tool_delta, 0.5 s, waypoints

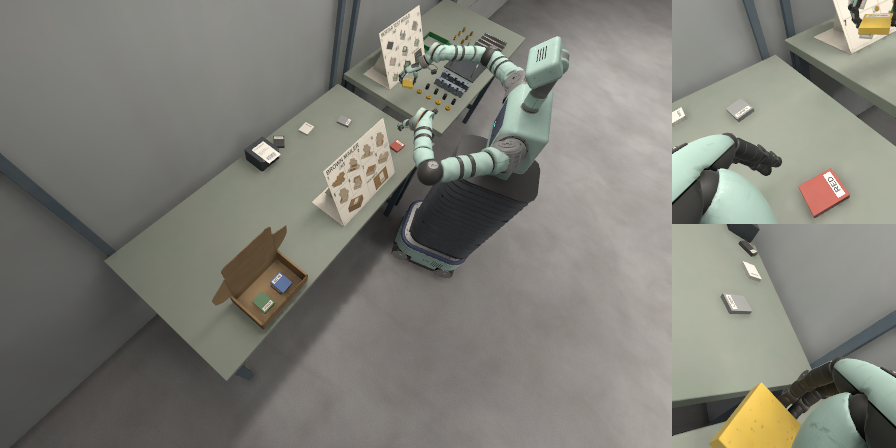R 506 1093 1497, 0 100 0, -100 0 6, 50, tips 13 3 105, 18 66 105, 4 67 105. L 479 1072 1111, 46 88 16, 72 -26 -64, 81, tips 13 16 100, 17 -93 103, 3 -95 103. Base. Camera 2045, 10 87 48, 99 -11 0

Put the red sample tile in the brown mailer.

R599483485501500534485t500514499i500492499m500495499 L512442565519468504500t501500500i500498499 B500500500
